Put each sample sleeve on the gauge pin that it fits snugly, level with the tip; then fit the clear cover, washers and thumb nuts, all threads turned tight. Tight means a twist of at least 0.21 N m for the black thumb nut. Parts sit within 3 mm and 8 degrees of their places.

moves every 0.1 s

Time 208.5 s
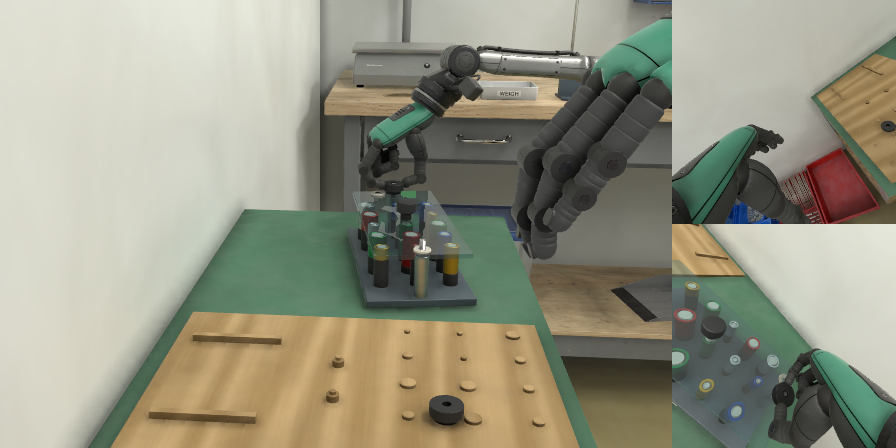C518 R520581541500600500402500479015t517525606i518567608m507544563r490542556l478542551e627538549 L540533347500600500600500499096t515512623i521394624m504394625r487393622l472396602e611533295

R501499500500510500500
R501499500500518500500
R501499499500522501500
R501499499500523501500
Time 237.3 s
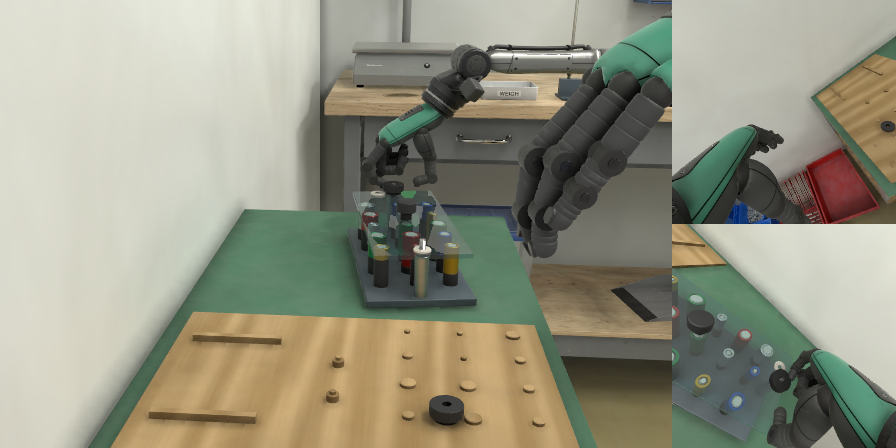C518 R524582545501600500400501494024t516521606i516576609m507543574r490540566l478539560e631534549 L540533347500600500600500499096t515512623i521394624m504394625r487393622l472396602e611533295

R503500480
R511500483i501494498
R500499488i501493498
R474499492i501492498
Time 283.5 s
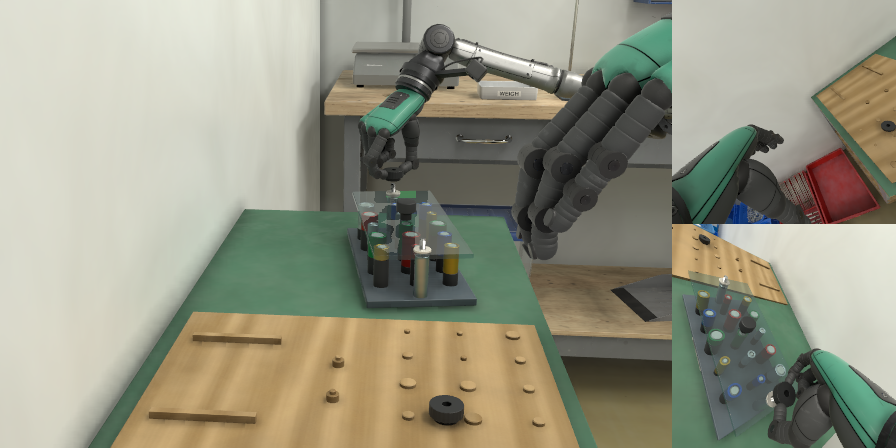C518 R520577541500600500424500435016t517525607i517567608m506545563r490542556l478542551e616549547 L540533347500600500600500499096t515512623i521394624m504394625r487393622l472396602e611533295

R501504501500500501500
R501506501
R501506500
R501506499
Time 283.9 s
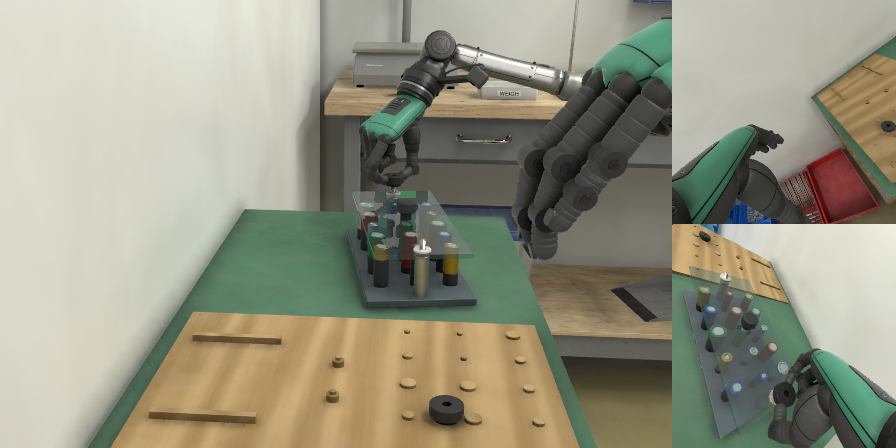C518 R520579541499600500424499435016t517525607i517567608m506545563r490543556l478542551e617548547 L540533347500600500600500499096t515512623i521394624m504394625r487393622l472396602e611533295

R500506500
R500503500
hold
hold
R501501500500511500500
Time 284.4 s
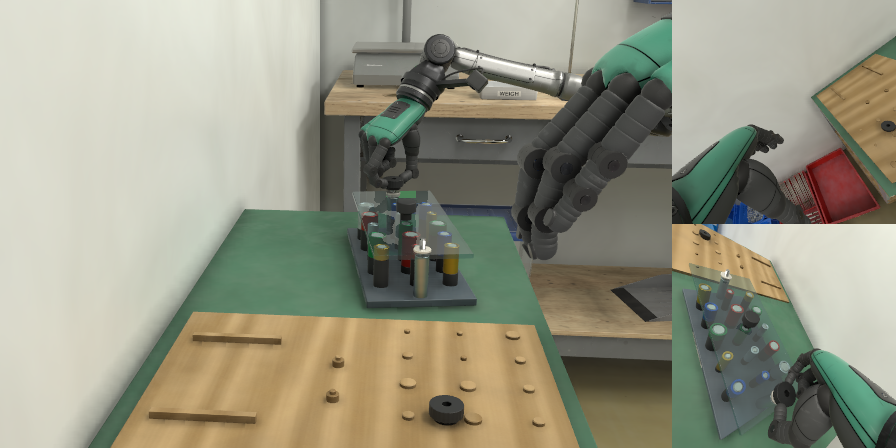C518 R520581541499600500424499435016t517525607i517567608m506545563r490543556l478542551e617548547 L540533347500600500600500499096t515512623i521394624m504394625r487393622l472396602e611533295

R501501500500523500500
R502500500500533500500
R502500500499538500500
R502500500499534501500
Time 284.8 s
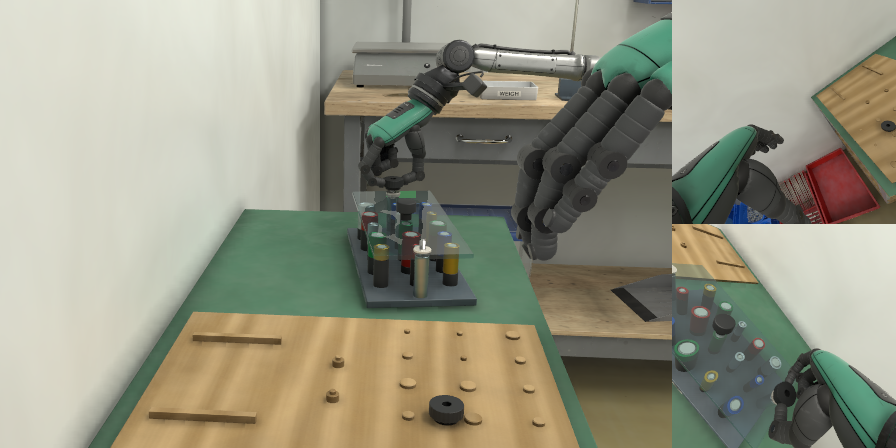C518 R520581541500600500404500473016t517525606i517567608m506545563r490543556l478542551e627537549 L540533347500600500600500499096t515512623i521394624m504394625r487393622l472396602e611533295

R501500500500526501500e511487500
R501500500500515500500
hold
hold
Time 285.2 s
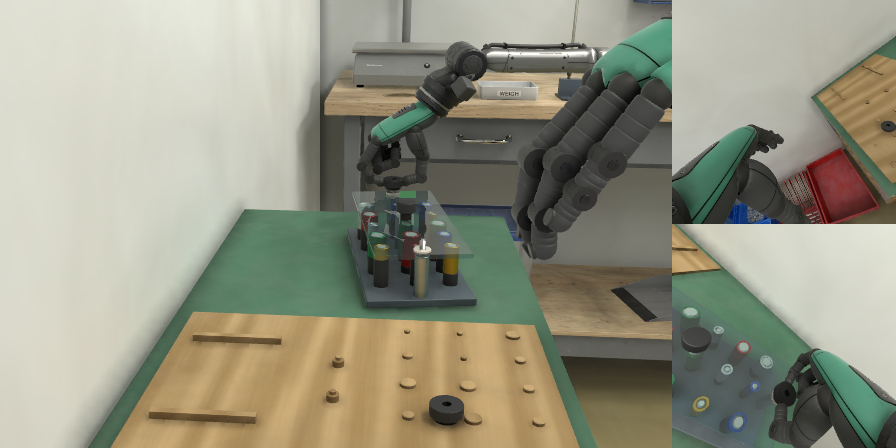C518 R520581541499600499400499498016t517526606i517568608m506545563r490543556l478542551e629534549 L540533347500600500600500499096t515512623i521394624m504394625r487393622l472396602e612533295

hold
R502500491t500503499i501495498
R505499483t501500500i500499500
R513499483t501499500i500501500
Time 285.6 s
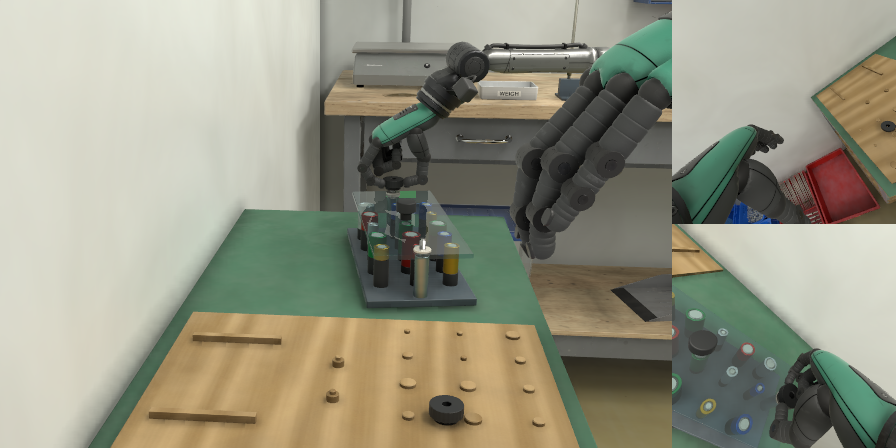C518 R521581538500600500400500498014t516527606i517567608m506545563r490543556l478542551e630533549 L540533348500600499600500499096t515512623i521394624m504394625r487393622l472396602e612533295

R520498493t500496500
R511499504t499496500i499504500
R497500512t499496500i499503500
R493500518i499504499
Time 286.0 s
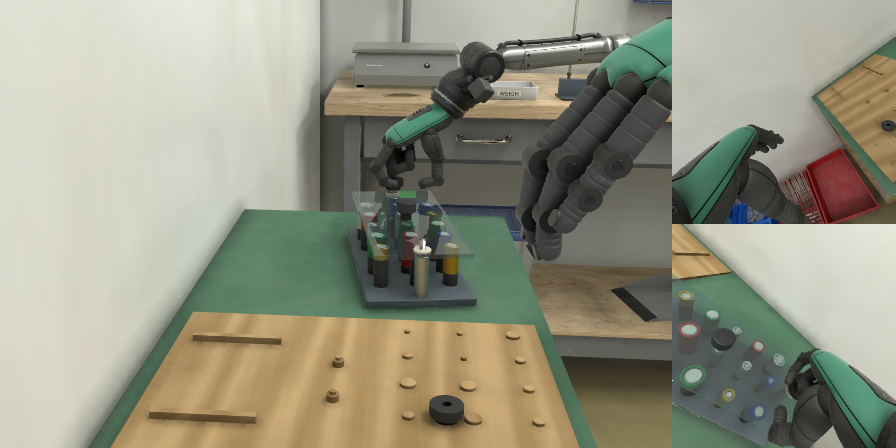C518 R525581537500600499400500497019t516522606i518569607m506545563r490543556l478542551e633528548 L541533347500600500600500499096t515512623i521394624m504394625r487393622l472396602e612533295

R497499523i498506500
R505499526i498505501
R508501522
R489500512i499492499
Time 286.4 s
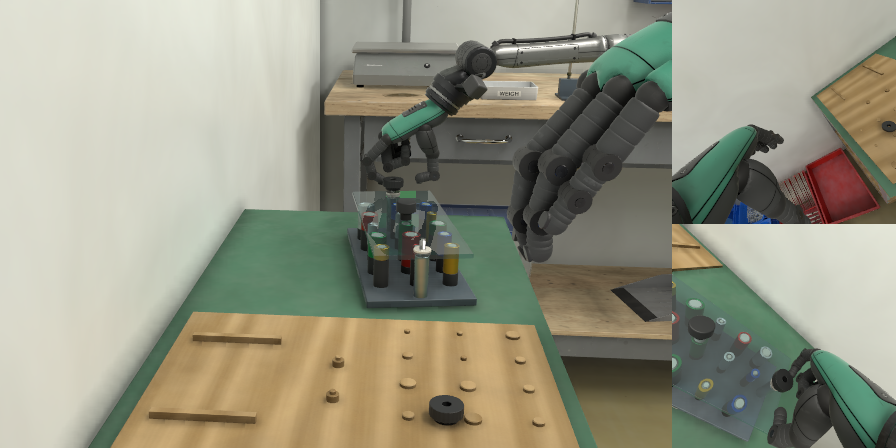C518 R525581545499600500400499497027t516521606i516581609m506545563r490543556l478542551e634527548 L540533348500600500600500499096t515512623i521394624m504394625r487393622l472396602e611533295

R467499504i500491498
R473500496500501500500i500496499m500499503r500498502l500499502
R495501489i500499500m500499507r500499504l500499503
R506499484t503501500m500499507r500499503
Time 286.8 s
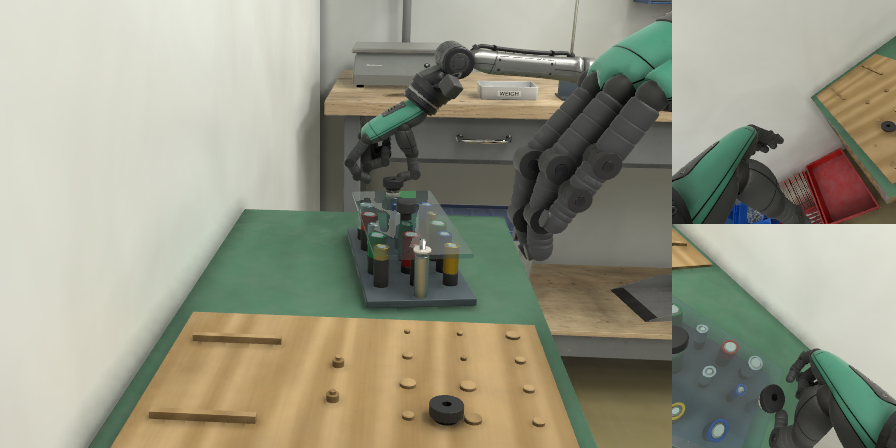C518 R517581545500600500400500498024t513519606i517573607m506544566r490542558l478541552e626538549 L540533348500600500600500499096t515512623i521394624m504394625r487393622l472396602e611533295

R504499480t504502500
R494499481t505502500m500500502r500500502l500500502
R490500484
R508500490t502504499r500500502
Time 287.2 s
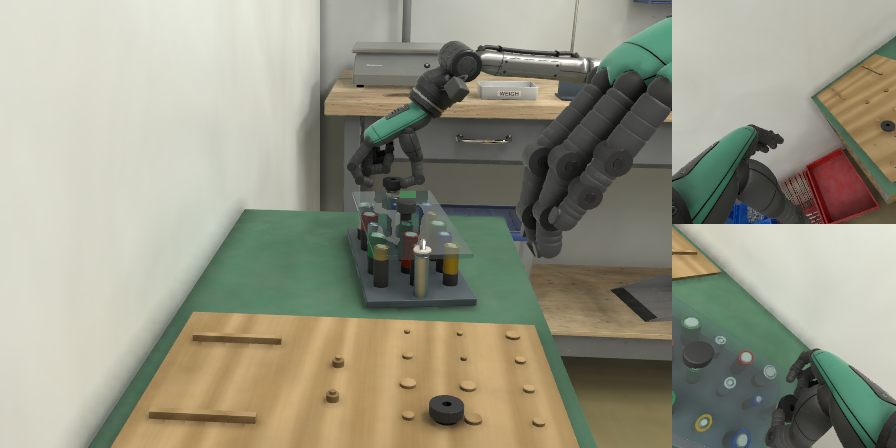C518 R517580538500600500400500498025t517519607i516573608m506543570r490542560l478541554e625540549 L541532347500600500600500499096t515512623i521394624m504394625r487393622l472396602e612533295

R532500496r500500502l501500501e533449497
R530499504t499500500m500500501r500499503l501500501e528459496
R508499510m500500502r500499503l500500502
R495499516m500500502r500499503l500500502
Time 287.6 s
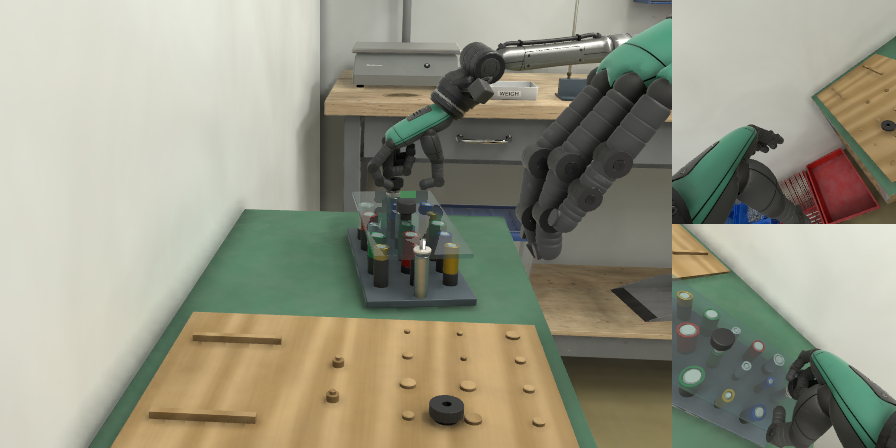C518 R525581537499600500400499498023t518522607i517575609m506543571r490541563l478541556e633528548 L541533347500600500600500499096t515512623i521394624m504394625r487393622l472396602e611533295

R496500521i499498499
R504499521m500500501
R511500518i499493498l501499501
R493499512i501491498
